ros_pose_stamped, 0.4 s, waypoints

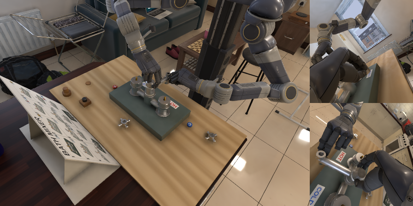R 468 -1 175, 0 1 -100, 1 100 1, 31, tips 15 25 124, 24 70 125, 6 72 125, -9 40 60, -21 40 55. L 345 27 125, 13 -70 -70, -12 69 -71, 0, tips 15 -42 124, 24 -52 125, 6 -50 125, -10 -41 61, -22 -40 55. Base. Camera 938 414 713, -53 -43 -73, -68 73 7
right_pose: {position: {x: 0.4677, y: -0.0013, z: 0.1751}, orientation: {x: -0.006, y: -1.000, z: -0.003, w: 0.002}}
right_gripper: {position: 0.0310}
right_thumb: {thumb_x: 0.0149, thumb_y: 0.0247, thumb_z: 0.1241}
right_index: {index_x: 0.0242, index_y: 0.0698, index_z: 0.1255}
right_middle: {middle_x: 0.0061, middle_y: 0.0716, middle_z: 0.1253}
right_ring: {ring_x: -0.0094, ring_y: 0.0401, ring_z: 0.0604}
right_little: {little_x: -0.0212, little_y: 0.0398, little_z: 0.0545}
left_pose: {position: {x: 0.3447, y: 0.0271, z: 0.1252}, orientation: {x: -0.079, y: 0.920, z: -0.383, w: 0.037}}
left_gripper: {position: 0.0000}
left_thumb: {thumb_x: 0.0155, thumb_y: -0.0419, thumb_z: 0.1243}
left_index: {index_x: 0.0236, index_y: -0.0518, index_z: 0.1249}
left_middle: {middle_x: 0.0064, middle_y: -0.0501, middle_z: 0.1251}
left_ring: {ring_x: -0.0098, ring_y: -0.0412, ring_z: 0.0607}
left_little: {little_x: -0.0215, little_y: -0.0403, little_z: 0.0551}
base: {forward: 0.0000, left: 0.0000, turn_left: 0.000}

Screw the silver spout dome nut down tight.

right_pose: {position: {x: 0.4678, y: -0.0011, z: 0.1757}, orientation: {x: -0.310, y: -0.951, z: -0.007, w: 0.003}}
right_gripper: {position: 0.0157}
right_thumb: {thumb_x: 0.0159, thumb_y: 0.0350, thumb_z: 0.1221}
right_index: {index_x: 0.0231, index_y: 0.0628, index_z: 0.1244}
right_middle: {middle_x: 0.0065, middle_y: 0.0657, middle_z: 0.1233}
right_ring: {ring_x: -0.0095, ring_y: 0.0406, ring_z: 0.0577}
right_little: {little_x: -0.0212, little_y: 0.0411, little_z: 0.0519}
left_pose: {position: {x: 0.3449, y: 0.0271, z: 0.1251}, orientation: {x: -0.079, y: 0.920, z: -0.383, w: 0.037}}
left_gripper: {position: 0.0005}
left_thumb: {thumb_x: 0.0154, thumb_y: -0.0463, thumb_z: 0.1230}
left_index: {index_x: 0.0224, index_y: -0.0498, index_z: 0.1245}
left_middle: {middle_x: 0.0061, middle_y: -0.0479, middle_z: 0.1240}
left_ring: {ring_x: -0.0099, ring_y: -0.0407, ring_z: 0.0612}
left_little: {little_x: -0.0213, little_y: -0.0403, little_z: 0.0551}
base: {forward: 0.0001, left: -0.0001, turn_left: -0.001}
